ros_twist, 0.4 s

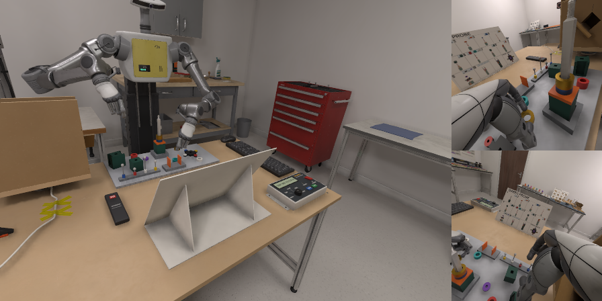R 586 -303 253, 0 26 -97, 100 0 0, 22, tips 15 24 122, 17 77 124, 7 47 80, -11 43 71. L 603 -54 55, -18 -33 -93, -87 49 0, 13, tips 16 -30 122, 18 -72 123, 7 -47 73, -11 -44 64. Base. Camera 1585 -525 557, -70 58 -42, 60 80 10

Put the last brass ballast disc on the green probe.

right_twist: {linear: {x: 0.000, y: 0.000, z: 0.000}, angular: {x: 0.00, y: 0.00, z: 0.00}}
right_gripper: {position: 0.022}
right_thumb: {thumb_x: 0.000, thumb_y: 0.000, thumb_z: 0.000}
right_index: {index_x: 0.000, index_y: 0.000, index_z: 0.000}
right_middle: {middle_x: 0.000, middle_y: 0.000, middle_z: 0.000}
right_ring: {ring_x: 0.000, ring_y: 0.000, ring_z: 0.000}
left_twist: {linear: {x: -0.025, y: -0.049, z: 0.207}, angular: {x: 0.00, y: -0.01, z: 0.21}}
left_gripper: {position: 0.000}
left_thumb: {thumb_x: -0.002, thumb_y: 0.000, thumb_z: 0.000}
left_index: {index_x: -0.001, index_y: -0.004, index_z: 0.002}
left_middle: {middle_x: 0.000, middle_y: -0.003, middle_z: -0.012}
left_ring: {ring_x: 0.000, ring_y: -0.003, ring_z: -0.007}
cmd_vel: {linear: {x: 0.000, y: 0.000}, angular: {z: 0.000}}
